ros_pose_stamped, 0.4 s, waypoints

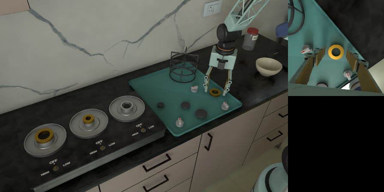R 614 -145 890, 0 0 -100, -77 -64 0, 84. Camera -103 714 1737, 66 -37 -65, -50 -87 -1
pose: {position: {x: 0.6139, y: -0.1451, z: 0.8898}, orientation: {x: 0.906, y: -0.423, z: -0.001, w: 0.001}}
gripper: {position: 0.0839}

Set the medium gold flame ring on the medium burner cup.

pose: {position: {x: 0.6138, y: -0.1451, z: 0.8839}, orientation: {x: 0.906, y: -0.423, z: 0.001, w: 0.001}}
